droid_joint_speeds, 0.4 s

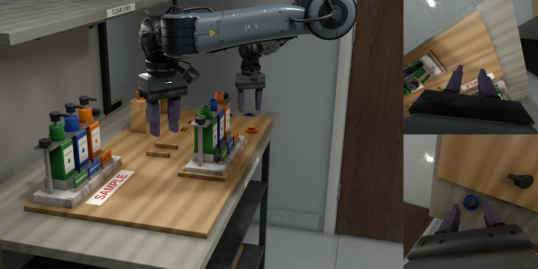R joints -10 -2 43 70 -11 -62 26, 229 -463 36, 0 0 -100, 86 51 0, 52. L joints -23 -5 19 111 -59 -87 1, 262 273 201, 0 0 -100, 62 79 0, 37. Torso joints 787. Base. Camera -142 1289 580, 28 -90 -34, -95 -30 0

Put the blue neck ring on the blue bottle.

[0.02, 0.01, 0.01, -0.03, 0.00, 0.01, 0.00, 0.45, 0.00, 0.00, 0.00, 0.00, 0.00, 0.00, 0.00, 0.61, 0.000, 0.000, 0.000, 0.000]
